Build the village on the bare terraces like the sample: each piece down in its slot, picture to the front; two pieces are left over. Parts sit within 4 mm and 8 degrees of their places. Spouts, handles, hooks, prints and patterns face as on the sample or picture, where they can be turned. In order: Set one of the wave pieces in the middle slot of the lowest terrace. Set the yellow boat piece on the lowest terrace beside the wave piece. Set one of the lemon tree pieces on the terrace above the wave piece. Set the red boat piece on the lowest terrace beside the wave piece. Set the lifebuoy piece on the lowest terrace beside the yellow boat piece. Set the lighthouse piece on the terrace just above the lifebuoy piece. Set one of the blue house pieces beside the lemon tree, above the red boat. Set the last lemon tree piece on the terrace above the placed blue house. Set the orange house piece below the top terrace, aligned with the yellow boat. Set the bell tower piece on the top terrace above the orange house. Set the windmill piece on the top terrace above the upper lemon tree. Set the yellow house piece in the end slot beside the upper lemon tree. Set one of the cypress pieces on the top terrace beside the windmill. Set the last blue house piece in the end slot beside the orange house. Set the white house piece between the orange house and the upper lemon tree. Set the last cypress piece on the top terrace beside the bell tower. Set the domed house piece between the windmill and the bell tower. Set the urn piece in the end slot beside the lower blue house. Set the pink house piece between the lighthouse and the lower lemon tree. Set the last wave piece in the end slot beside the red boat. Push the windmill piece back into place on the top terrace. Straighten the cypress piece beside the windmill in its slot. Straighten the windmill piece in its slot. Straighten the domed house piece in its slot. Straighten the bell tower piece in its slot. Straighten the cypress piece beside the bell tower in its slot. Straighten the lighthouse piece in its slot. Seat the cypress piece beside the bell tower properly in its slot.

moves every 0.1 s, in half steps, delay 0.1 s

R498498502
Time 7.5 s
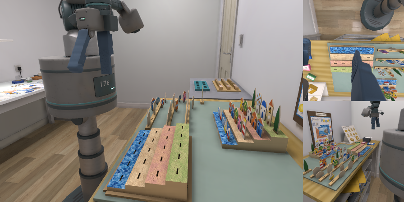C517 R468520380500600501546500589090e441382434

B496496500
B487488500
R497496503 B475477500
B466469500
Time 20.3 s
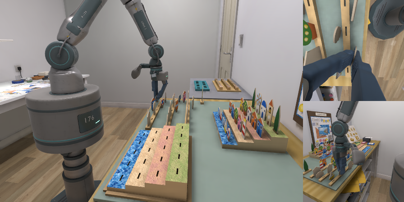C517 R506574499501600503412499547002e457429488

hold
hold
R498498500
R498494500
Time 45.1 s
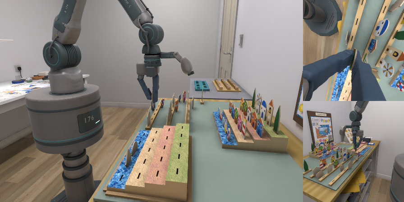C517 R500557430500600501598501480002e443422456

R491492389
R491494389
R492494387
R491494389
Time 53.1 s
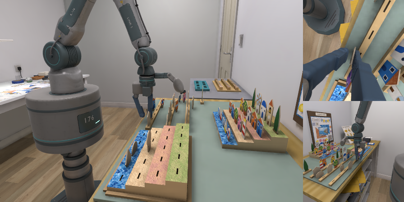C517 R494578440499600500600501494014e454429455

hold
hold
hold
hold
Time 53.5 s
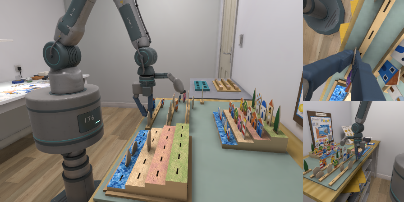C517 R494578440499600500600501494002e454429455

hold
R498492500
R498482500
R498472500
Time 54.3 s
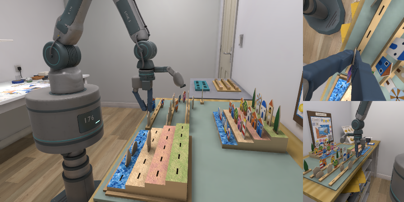C517 R494571440499600500600501494002e449425457

hold
R498480498500488500500
R497458497500470500500
R497438486500444500500
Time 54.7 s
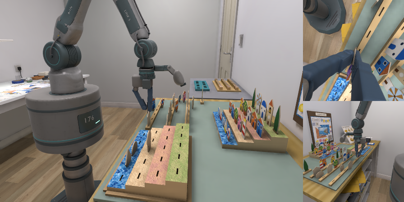C517 R494569440499600500600501499002e448425457

R495432477500422500500
R494440460500410502500
R492456451500406502500
R492476442500406502500
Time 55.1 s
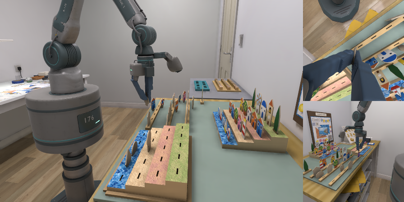C517 R494557434499600500585501552002e439419459

R491488440498406500500
R491500440498406500500
R490506443498404500500
R490512445500404502500
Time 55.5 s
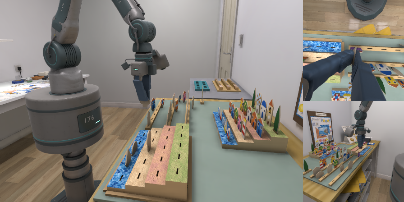C517 R492555422499600500535501594002e437420454

R490514445500406502500
R490516445500406500500
R492514442500406500500
R492516442498404500500
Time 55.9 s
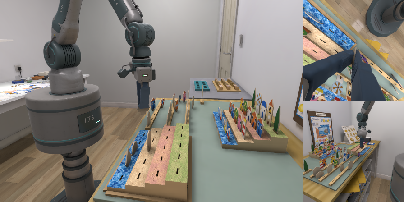C517 R491559411499600501469499595002e439422447

R491518440498404500500
R489522437500406500500
R490526435500408500500
R491532437500420500500
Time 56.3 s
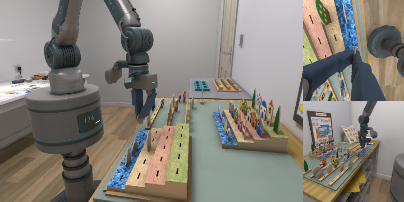C517 R489563398499600501416499555002e441427439

R491538447498438500500
R493536467498464500500
R498528488
R500514500
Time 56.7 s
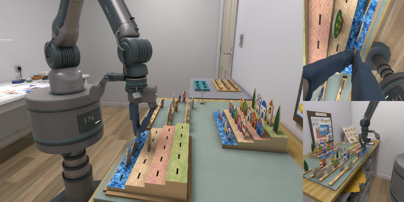C517 R488571388499600502402499520002e444433430

hold
hold
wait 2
R499498504
hold
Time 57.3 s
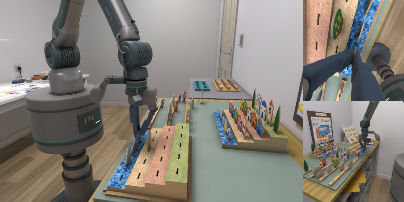C517 R488572388499600501402499520002e445434430

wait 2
R501500504
R501504504
R501510504
R498514502
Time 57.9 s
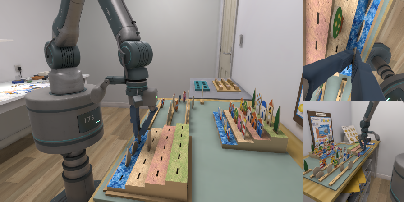C517 R488573389499600501402499520002e445434430

R498516502
R498514502
hold
hold
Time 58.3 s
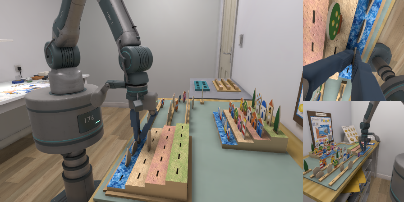C517 R488576389499600501402499520002e447436428

R498498502
hold
R498498502500500500510
R498498502500500500508
hold
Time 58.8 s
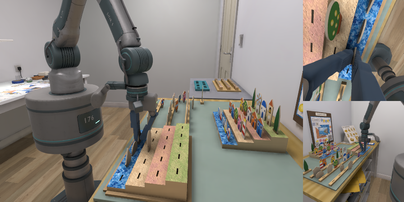C517 R488576389499600501402499520012e447436428

hold
R498494502
R495482503
R493464504
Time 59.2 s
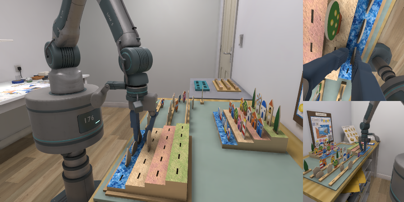C517 R488576389499600501402499520014e447436428

R493432504
R498410509
R508418537500502500500
R518444574500504500500
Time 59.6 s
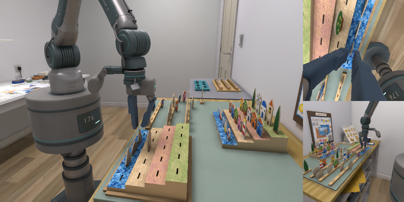C517 R487562390499600501402499520014e441430433

R526472601500506500500
R528488611500508500500
R528498613500510500500
R528500613502510500500
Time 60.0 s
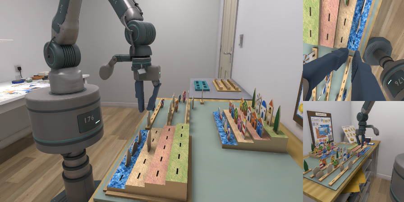C517 R492557410499600500403499525014e439423445

R526502613502510500500
R526502613502510500500
R527502615502510500500
R528502615502510500500
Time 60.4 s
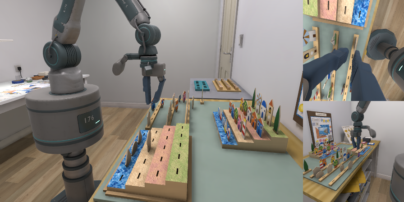C517 R498558432499600500405499532014e441421456

R528502613502510500500
R528504613502510500500
R526504613502508500500
R526504613502508500500
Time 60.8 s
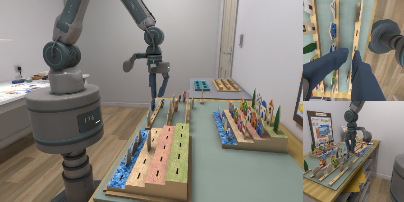C517 R504559455499600499408499539014e444421466

R526504613502508498500
R527508609502508498500
R522516595504506499500
R518524576504504499500
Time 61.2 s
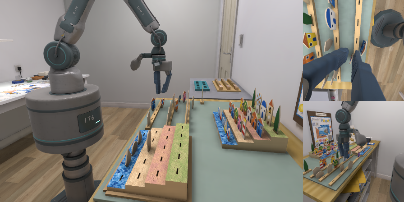C517 R509560477499600499410500544014e448422476

R510528547
R505526522
R499518504502500500500
hold
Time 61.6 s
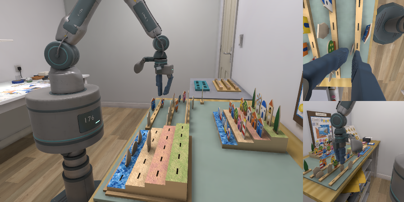C517 R511566486499600500411499545014e453426481

hold
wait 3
R497498497
hold
hold
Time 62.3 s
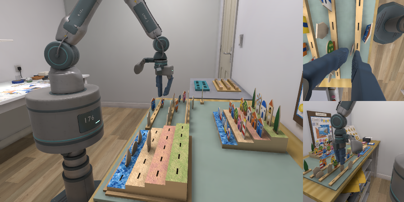C517 R511566486499600500411499545014e454426481

hold
R498508498
R498520498500502500500
R498532498
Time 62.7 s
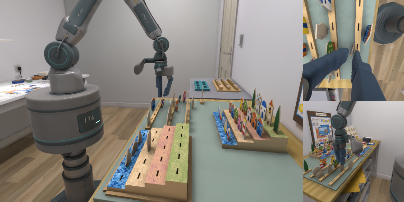C517 R511568485499600500411499545014e454426481

R498536498
R500536498
R500532498
R502520498
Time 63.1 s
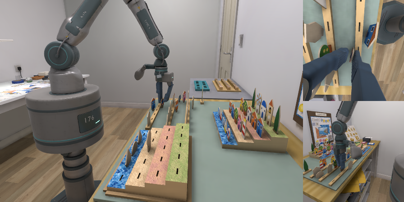C517 R511575485499600500411499546014e460430481

R502510498
R502502498
hold
R498498498
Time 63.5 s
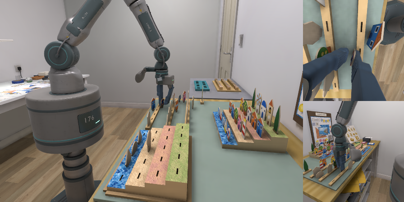C517 R512578485499600500411499546014e462433481

R498498498500500500486
hold
hold
hold
